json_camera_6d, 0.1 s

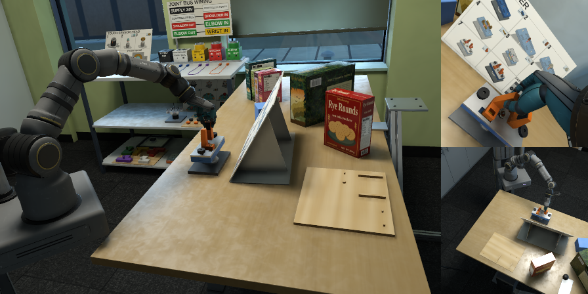R -42 -78 1253, 14 90 42, 96 -2 -28, 5, tips 14 27 104, 13 52 105, 5 38 53. Base. Camera 586, -9 -91 -41
{"arm": {"position": [-0.042, -0.078, 1.253], "rotation": [0.247, -0.443, 0.862, 0.959, -0.018, -0.284], "gripper": 0.005, "thumb": [0.014, 0.027, 0.104], "index": [0.013, 0.052, 0.105], "middle": [0.005, 0.038, 0.053]}, "base": [0.000, 0.000, 0.000]}

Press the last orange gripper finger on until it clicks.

{"arm": {"position": [-0.042, -0.072, 1.255], "rotation": [0.247, -0.443, 0.862, 0.959, -0.018, -0.284], "gripper": 0.000, "thumb": [0.015, 0.042, 0.099], "index": [0.016, 0.034, 0.098], "middle": [0.005, 0.038, 0.053]}, "base": [0.000, 0.000, 0.000]}
